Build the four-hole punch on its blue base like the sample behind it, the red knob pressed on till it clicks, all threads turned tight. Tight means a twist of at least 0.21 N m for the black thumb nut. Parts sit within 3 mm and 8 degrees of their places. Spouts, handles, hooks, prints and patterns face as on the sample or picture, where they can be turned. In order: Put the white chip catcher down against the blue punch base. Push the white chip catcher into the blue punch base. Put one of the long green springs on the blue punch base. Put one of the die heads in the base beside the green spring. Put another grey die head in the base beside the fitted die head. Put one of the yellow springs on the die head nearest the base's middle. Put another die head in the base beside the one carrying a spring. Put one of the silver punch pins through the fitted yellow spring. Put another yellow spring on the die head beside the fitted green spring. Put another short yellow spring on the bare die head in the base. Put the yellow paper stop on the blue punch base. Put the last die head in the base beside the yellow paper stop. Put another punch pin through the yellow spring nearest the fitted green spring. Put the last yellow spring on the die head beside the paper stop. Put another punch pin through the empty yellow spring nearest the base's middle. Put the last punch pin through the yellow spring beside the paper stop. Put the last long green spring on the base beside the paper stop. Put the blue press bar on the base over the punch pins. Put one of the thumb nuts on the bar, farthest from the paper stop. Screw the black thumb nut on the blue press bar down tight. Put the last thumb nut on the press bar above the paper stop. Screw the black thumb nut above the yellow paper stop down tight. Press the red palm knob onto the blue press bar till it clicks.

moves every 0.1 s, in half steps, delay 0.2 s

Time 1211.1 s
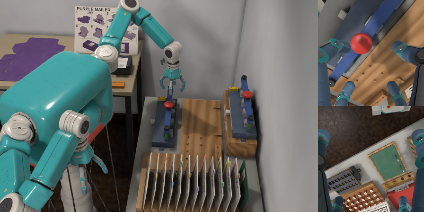C539 R443749473499600500598501519126t500427623i572500623m500572623r428500623e409729419 L523795656501600500521500598075t500544623i543500623m500456623r456500623e470705690

done
